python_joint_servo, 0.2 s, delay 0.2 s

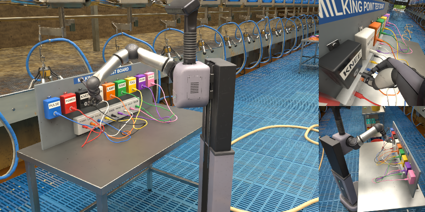R joints 118 26 38 85 93 87 21, 556 -264 1004, 52 -34 -78, -73 -65 -21, 1, tips 13 31 104, 13 52 105, 5 38 53, -8 35 47. Torso joints 822. Base. Camera 462 1507 1530, -16 -94 -30, -99 17 0
arm.servo_j([2.061, 0.453, 0.657, 1.478, 1.618, 1.526, 0.370])
arm.gripper.move(0.001)
arm.move_thumb(0.013, 0.031, 0.104)
arm.move_index(0.013, 0.052, 0.105)
arm.move_middle(0.005, 0.038, 0.053)
arm.move_ring(-0.008, 0.035, 0.047)
torso.move(0.822)
base.move(0.000, 0.000, 0.000)

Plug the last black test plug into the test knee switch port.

arm.servo_j([2.045, 0.450, 0.655, 1.429, 1.615, 1.518, 0.334])
arm.gripper.move(0.000)
arm.move_thumb(0.017, 0.056, 0.093)
arm.move_index(0.017, 0.028, 0.095)
